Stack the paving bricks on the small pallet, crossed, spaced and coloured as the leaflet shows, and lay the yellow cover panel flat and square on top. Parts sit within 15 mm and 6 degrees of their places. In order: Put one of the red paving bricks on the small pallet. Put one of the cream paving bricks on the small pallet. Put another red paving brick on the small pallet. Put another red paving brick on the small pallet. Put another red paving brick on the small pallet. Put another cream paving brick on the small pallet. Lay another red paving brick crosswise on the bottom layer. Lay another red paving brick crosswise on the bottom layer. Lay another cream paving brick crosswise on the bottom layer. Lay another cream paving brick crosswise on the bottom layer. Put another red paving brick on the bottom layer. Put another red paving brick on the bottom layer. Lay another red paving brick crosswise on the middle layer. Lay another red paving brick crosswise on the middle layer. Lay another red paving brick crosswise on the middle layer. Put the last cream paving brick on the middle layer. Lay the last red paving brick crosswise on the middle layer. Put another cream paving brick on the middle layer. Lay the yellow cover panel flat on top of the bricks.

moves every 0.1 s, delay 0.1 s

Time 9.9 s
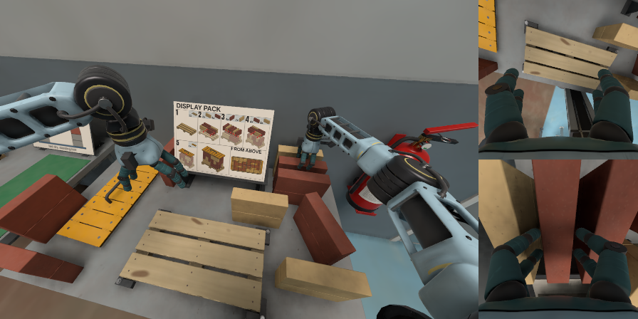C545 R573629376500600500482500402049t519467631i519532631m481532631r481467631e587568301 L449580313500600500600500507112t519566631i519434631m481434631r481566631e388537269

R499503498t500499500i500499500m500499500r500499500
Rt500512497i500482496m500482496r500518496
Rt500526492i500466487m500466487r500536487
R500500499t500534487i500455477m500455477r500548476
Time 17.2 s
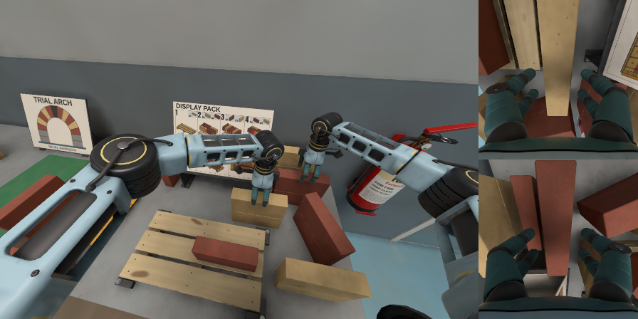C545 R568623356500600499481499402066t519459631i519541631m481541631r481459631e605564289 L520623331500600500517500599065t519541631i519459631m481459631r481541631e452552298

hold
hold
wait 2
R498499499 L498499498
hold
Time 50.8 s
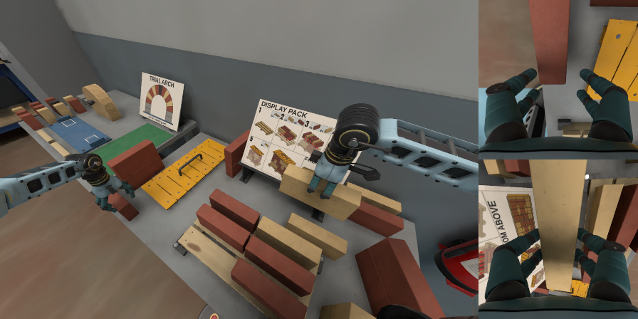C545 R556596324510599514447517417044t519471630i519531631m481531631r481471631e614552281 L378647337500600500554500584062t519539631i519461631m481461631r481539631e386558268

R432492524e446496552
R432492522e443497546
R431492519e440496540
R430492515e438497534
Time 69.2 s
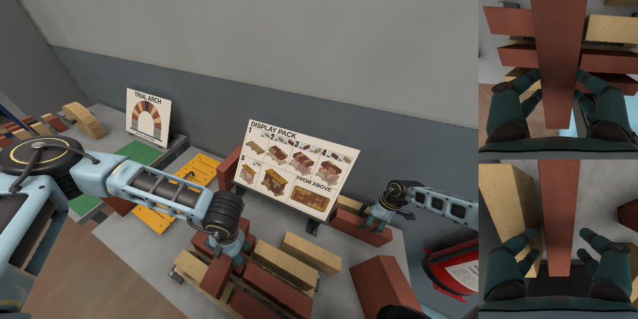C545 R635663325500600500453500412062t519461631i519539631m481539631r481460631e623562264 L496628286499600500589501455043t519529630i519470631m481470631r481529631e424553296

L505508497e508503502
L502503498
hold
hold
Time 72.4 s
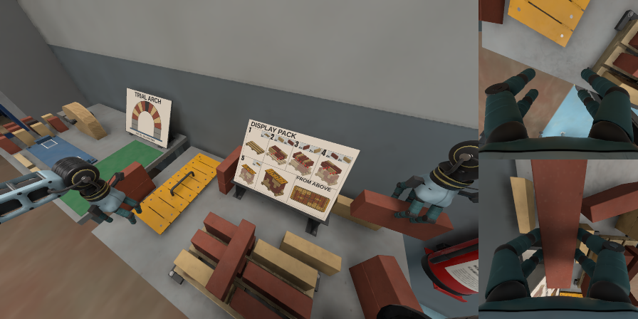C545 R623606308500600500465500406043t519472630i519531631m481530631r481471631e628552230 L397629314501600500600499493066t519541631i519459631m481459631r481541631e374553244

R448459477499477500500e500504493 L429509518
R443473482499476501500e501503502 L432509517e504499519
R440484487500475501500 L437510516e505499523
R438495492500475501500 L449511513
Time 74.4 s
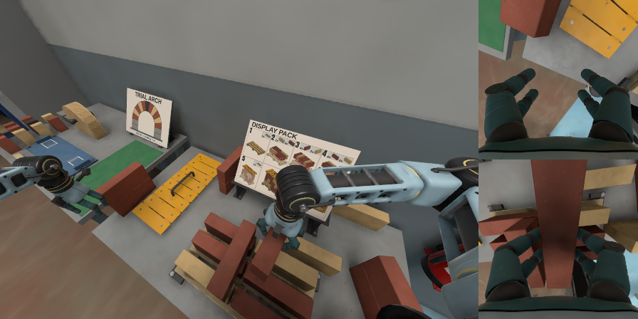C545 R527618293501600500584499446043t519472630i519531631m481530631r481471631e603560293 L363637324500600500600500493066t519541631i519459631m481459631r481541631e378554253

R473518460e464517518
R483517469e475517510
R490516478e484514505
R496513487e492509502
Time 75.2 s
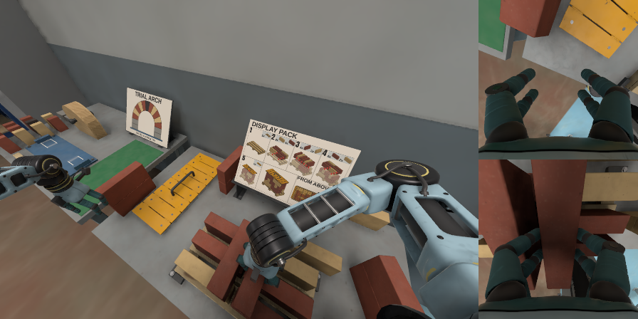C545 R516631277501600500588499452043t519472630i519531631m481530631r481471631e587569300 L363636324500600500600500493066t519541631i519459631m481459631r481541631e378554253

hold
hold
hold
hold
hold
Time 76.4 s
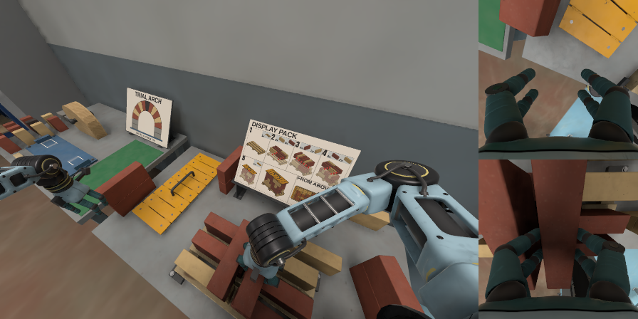C545 R515632277500600500588500452044t519471630i519531631m481531631r481471631e587569300 L363636324500600500600500493066t519541631i519459631m481459631r481541631e378554253

Rt500501500i500501500m500501500r500501500
R500499498t500498500i500502500m500502500r500498500
R500496498t500496500i500504500m500504500r500496500
R501486498t500493500i500505500m500505500r500493500e500492502
R502476500t500493500i500505500m500505500e502485503
R506472508500502500500t499496500i500502500m500502500
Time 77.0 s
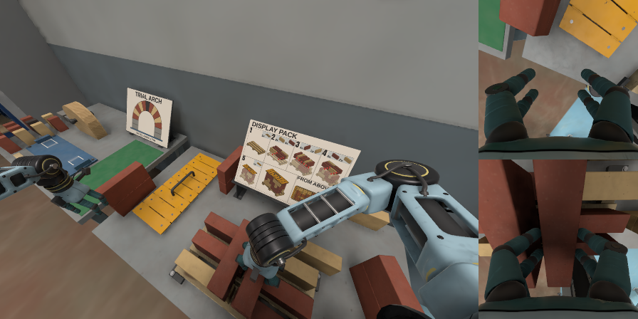C545 R515629277500600500588500452055t519465631i519536631m481536631r481466631e588567301 L363636324500600500600500493066t519541631i519459631m481459631r481541631e378554253

R510475518500505500500
R520482531500510500500
R530489541500514500500
R542495545500518500500
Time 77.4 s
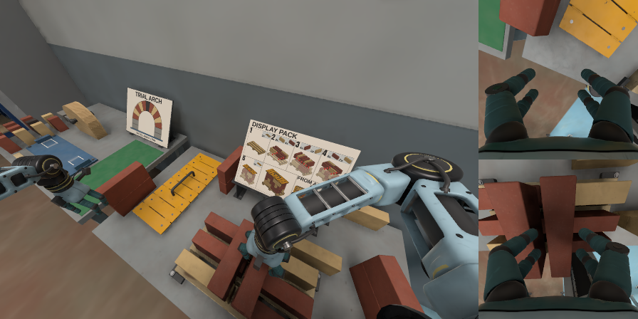C545 R519621284500600500584500446059t518463631i519538631m481537631r481463631e596562297 L364636324500600500600500493066t519541631i519459631m481459631r481541631e379554253

R551499543500520500500
R559502535500521500500
R564504526500521499500
R568505516501521499500
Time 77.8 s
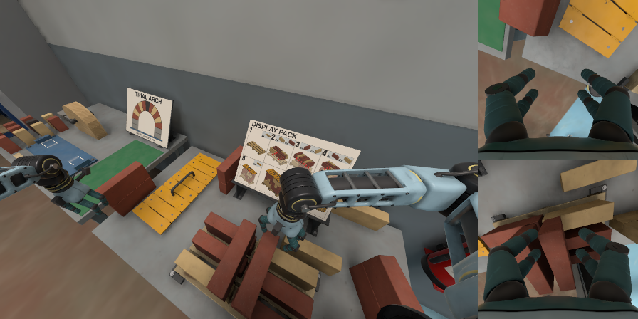C545 R536621298499600499570500428059t518463631i519538631m481537631r481463631e613559283 L363636324500600500600500493066t519541631i519459631m481459631r481541631e378554253

R570506509501521499500
R570507503501520499500
R571508499500520499500
R571509496500519499500
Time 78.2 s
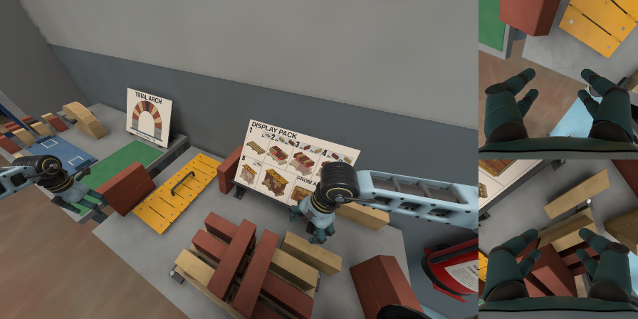C545 R559623302499600500550500414059t518463631i519538631m481537631r481463631e626556261 L363636324500600500600500493066t519541631i519459631m481459631r481541631e378554253

R570509495500519499500
R570509494500518499500
R570509494500519499500e503492451
R570510496500519499500e501495459
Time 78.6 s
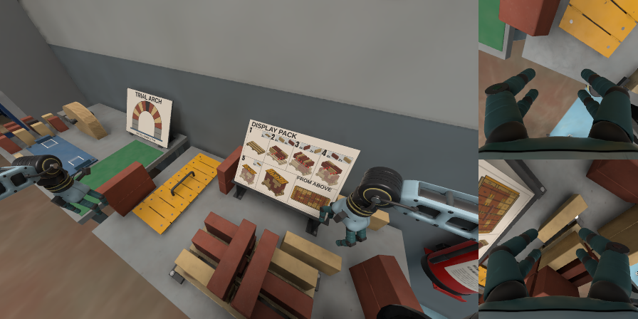C545 R583626301499600500530500405059t518463631i519538631m481537631r481463631e629552241 L363636324500600500600500493066t519541631i519459631m481459631r481541631e378554254

R570511498500519499500e499497467
R569512502500519499500
R568514506500520499500
R566517512501520499500
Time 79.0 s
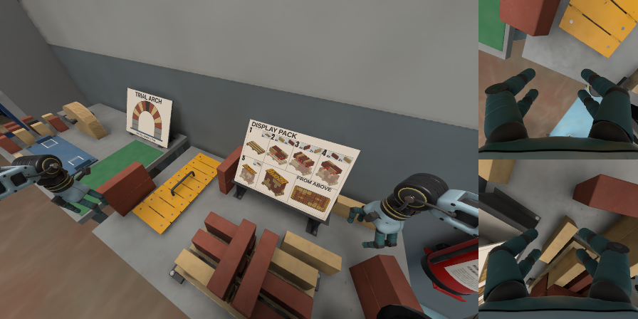C545 R606630302499600500508500400059t518463631i519538631m481537631r481463631e629551232 L363636324500600500600500493066t519541631i519459631m481459631r481541631e378554254

R563519519502520499500
R558522528504520498500
R553525536506520498500
R545527544507519497500
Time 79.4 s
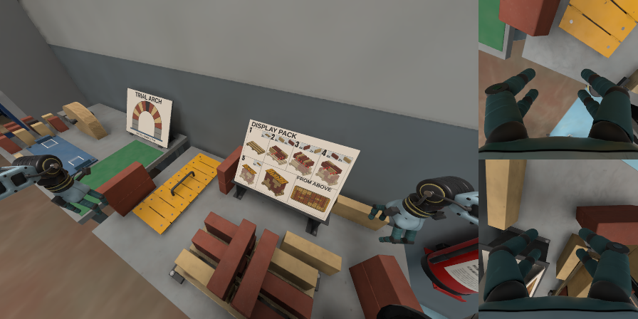C545 R627637309499600502484502401059t518463631i519538631m481537631r481463631e629553239 L363636324500600500600500493066t519541631i519459631m481459631r481541631e378554254

R538527551508518497500
R529528555507517496500
R522530557507515496500
R515533556507513496500
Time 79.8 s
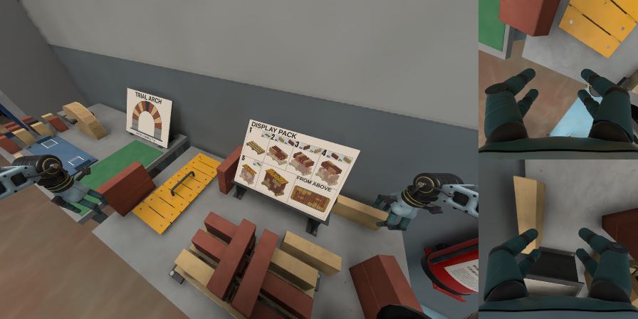C545 R640647326503600509464509407059t518463631i519538631m481537631r481463631e627558256 L363636324500600500600500493066t519541631i519459631m481459631r481541631e378554254

R509535550507510496500
R504533537506507497500
R501529523504504497500e482519532
R499519511502502498500e488512519
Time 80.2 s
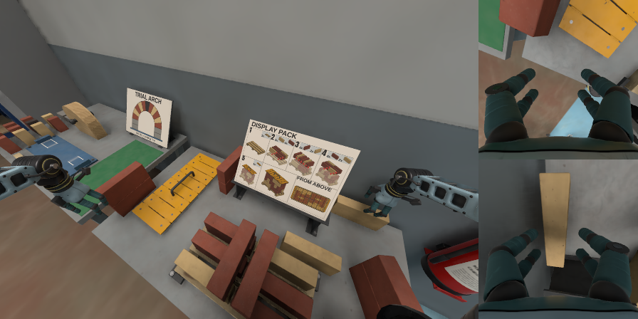C545 R644658341507599514454516413059t518463631i519538631m481537631r481463631e620565270 L363636324500600500600500493066t519541631i519459631m481459631r481541631e378554253

Re493505511
hold
hold
hold
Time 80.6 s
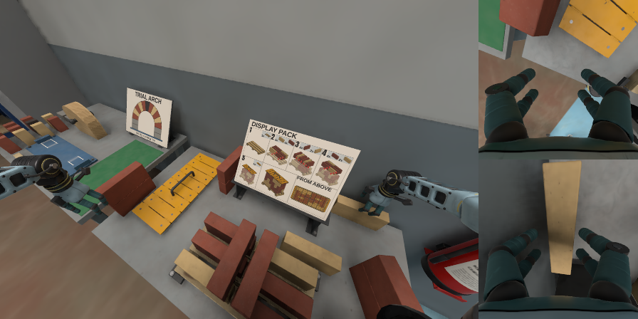C545 R644661343508599515453517413059t518463631i519538631m481537631r481463631e619567273 L363636324500600500600500493066t519541631i519459631m481459631r481541631e378554253

R499500499
R499505499t500498500i500501500m500502500r500498500
R500515499
R500521499
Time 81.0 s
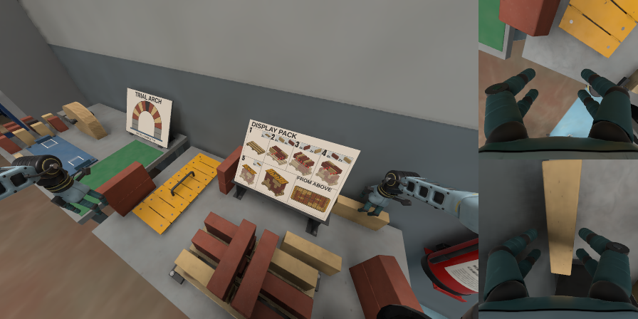C545 R644663343508599515453517413060t518462631i519538631m481538631r481462631e619567273 L363636324500600500600500493066t519541631i519459631m481459631r481541631e378554253

R499523499i500501500
R499519499
R500515499
R500509499
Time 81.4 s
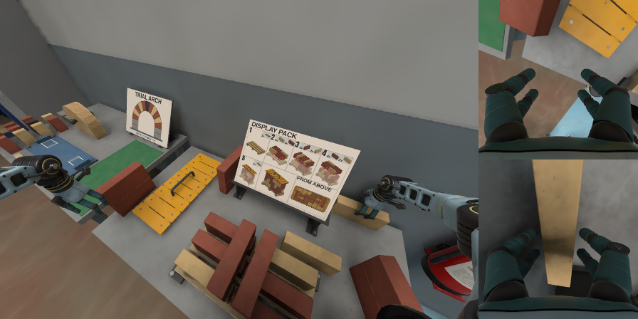C545 R644670343508599515453517413061t518461631i519538631m481539631r481461631e615572276 L363636324500600500600500493066t519541631i519459631m481459631r481541631e378554253

R500504499
hold
hold
hold
R500500499t500512500i500488500m500488500r500512500
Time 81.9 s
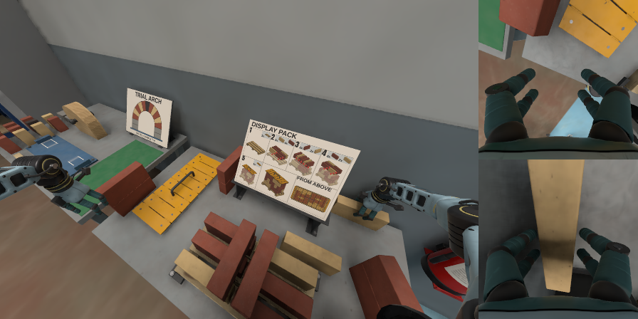C545 R644672343508599515453517413061t518461631i519539631m481539631r481461631e614574277 L363636324500600500600500493066t519541631i519459631m481459631r481541631e378554253

R500501499
Rt500512500i500488500m500488500r500512500
Rt500504499i500492498m500492498r500507498
Rt500517495i500473491m500473491r500526492
R500498499t500528489i500457480m500458480r500541481
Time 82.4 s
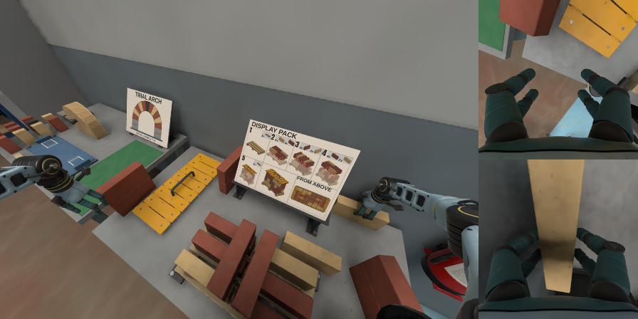C545 R644672343508599515453517413046t518469631i519531631m481531631r481469631e614574277 L363636324500600500600500493066t519541631i519459631m481459631r481541631e378554253

R500487499t500531488i500455478m500455478r500545478
R499473498
R498453493501498500500
R496435485501495500500
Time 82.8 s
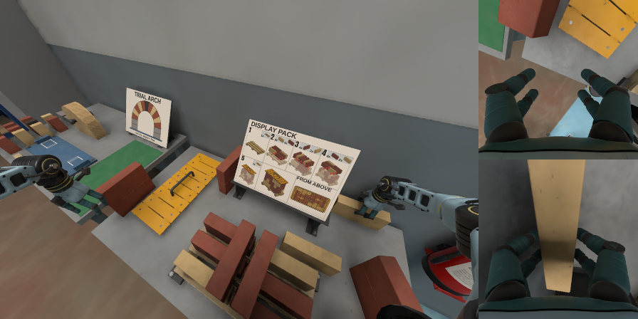C545 R643667341508599514454516413044t518471630i519531631m481531631r481471631e616569272 L363635323500600500600500493066t519541631i519459631m481459631r481541631e376554251

R493420474501491500500
R490419467501487500500
R488423462501484500500
R486432459500481501500
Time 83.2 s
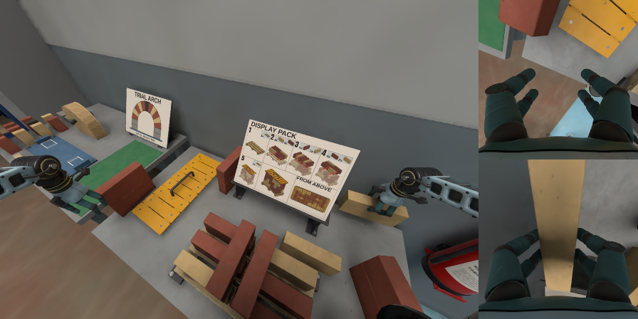C545 R641644333507598516465517408044t518471630i519531631m481531631r481471631e626557254 L363636324500600500600500493066t519541631i519459631m481459631r481541631e377554252

R484438457500479501500
R482442457500477501500
R479446458500476500500e500494451
R477448462500475500500e497498456
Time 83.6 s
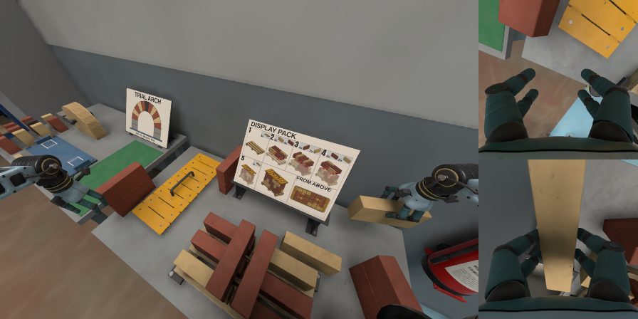C545 R637628320503599517486517402044t518471630i519531631m481531631r481471631e628553239 L363636324500600500600500493066t519541631i519459631m481459631r481541631e377554252

R476452466500475500500
R475455470500475501500
R474459474500475501500
R473461477500475501500
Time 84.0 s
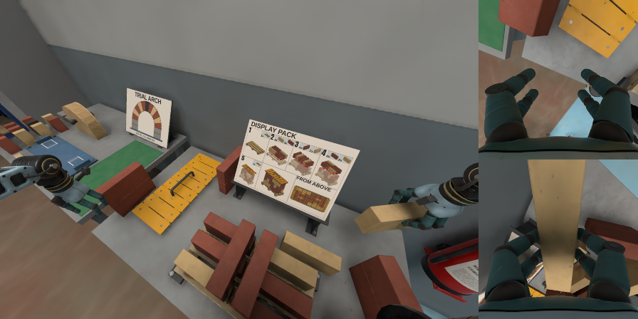C545 R628613308497599517518517403044t518471630i519531631m481531631r481471631e626552222 L363636324500600500600500493066t519541631i519459631m481459631r481541631e377554253

R472462481501475501500
R471463484501475500500
R470464488501475500500
R469465491500475500500
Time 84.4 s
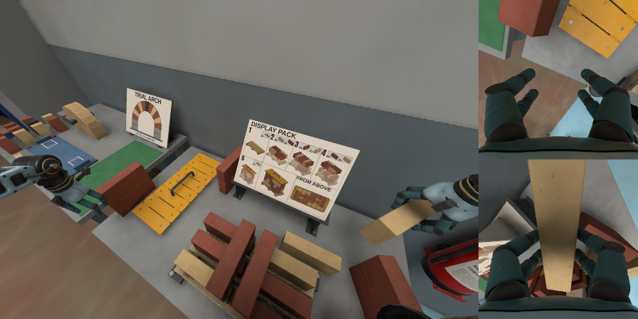C545 R619603303492598516545517412044t518471630i519531631m481531631r481471631e625551217 L363636324500600500600500493066t519541631i519459631m481459631r481541631e377554253

R468465494500475500500e503505506
R468466496500475500500
R467468499500475500500
R466470501500475501500
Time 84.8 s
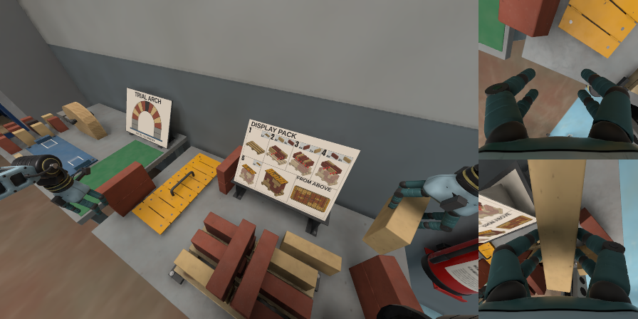C545 R609594302488599512568517429044t518471630i519531631m481531631r481471631e626552220 L363636324500600500600500493066t519541631i519459631m481459631r481541631e377554253

R465473504500475501500
R464475506501475501500
R463478508501475500500
R463482509501475500500
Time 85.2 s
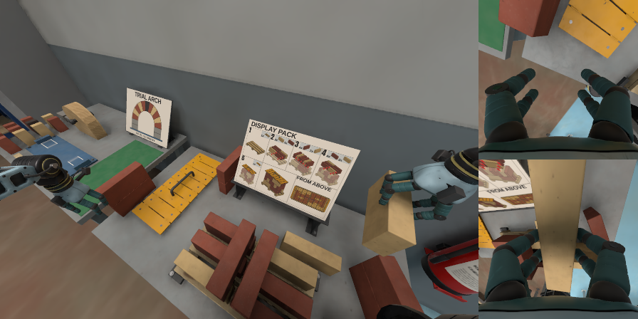C545 R598588304485599508586517451044t518471630i519531631m481531631r481471631e628552228 L363636324500600500600500493066t519541631i519459631m481459631r481541631e377554253

R463485510500475500500
R463488512500475501500
R463490513500475501500
R463492514501476501500
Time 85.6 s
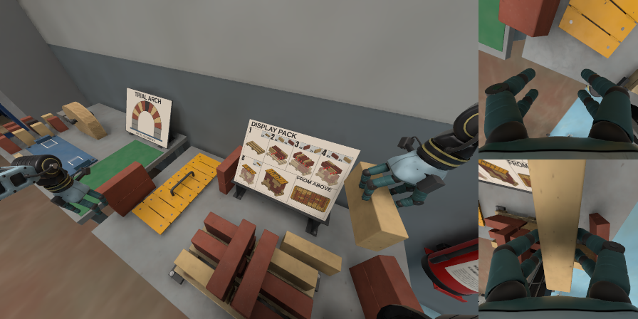C545 R586586308483599503596517478044t518471630i519531631m481531631r481471631e629551240 L363636324500600500600500493066t519541631i519459631m481459631r481541631e377554253

R462494515501476500500
R462496516501476500500
R462497517500476500500
R462498517500476501500
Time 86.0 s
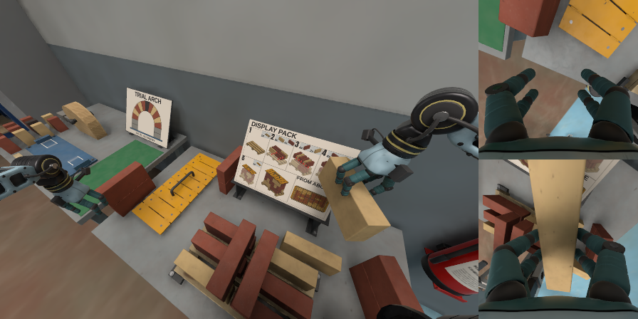C545 R575586313483599499598517503044t518471630i519531631m481531631r481471631e628551251 L363636324500600500600500493066t519541631i519459631m481459631r481541631e377554253

R462499517501476501500e484498545
R462500517501475501500e483498543
R462500517501475500500e480497543
R462501517501476500500
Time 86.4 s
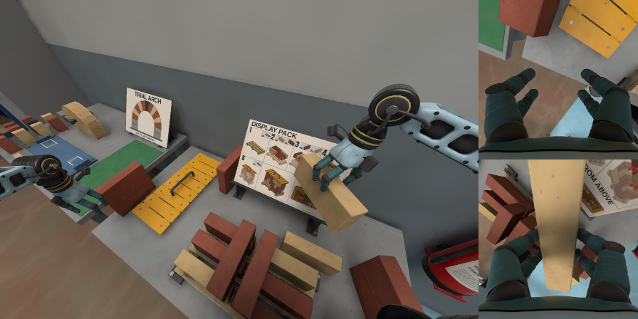C545 R562589320483598494593518531044t518471630i519531631m481531631r481471631e623551266 L363636324500600500600500493066t519541631i519459631m481459631r481541631e378554252

R462502517501476500500
R462503517501476500500
R462503516501476501500
R463503515501476501500
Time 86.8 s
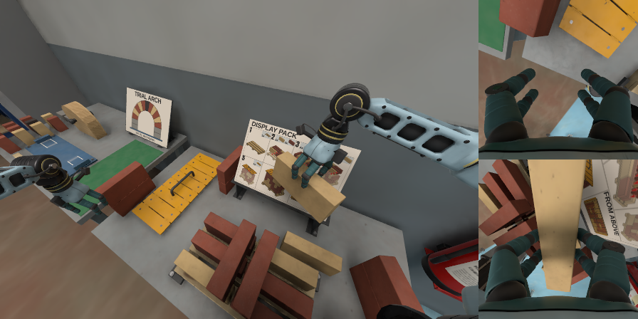C545 R549592326486598489581517557044t518471630i519531631m481531631r481471631e615551280 L363636324500600500600500493066t519541631i519459631m481459631r481541631e378554252

R463503514501476501500
R464504513501476500500
R464504512501476500500
R465504511501476500500
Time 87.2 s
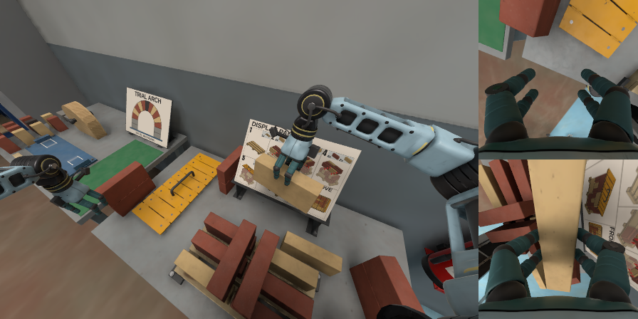C545 R537595331489598486561518577044t518471630i519531631m481531631r481471631e604552291 L363636323500600500600500493066t519541631i519459631m481459631r481541631e378554252

R465504509501476501500
R466504507501476501500
R466504506501476500500
R467504504501476500500
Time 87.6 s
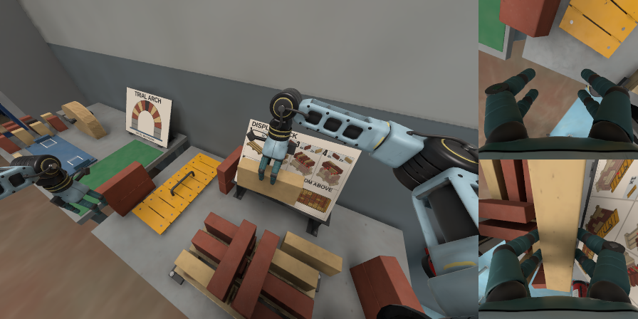C545 R525599334494598483537518591044t518471630i519531631m481531631r481471631e593553299 L363636323500600500600500493066t519541631i519459631m481459631r481541631e378554252

R468505501500475500500
R469505499501475501500e467500511
R470505496501476501500e469499509
R471505494501476501500e468499508
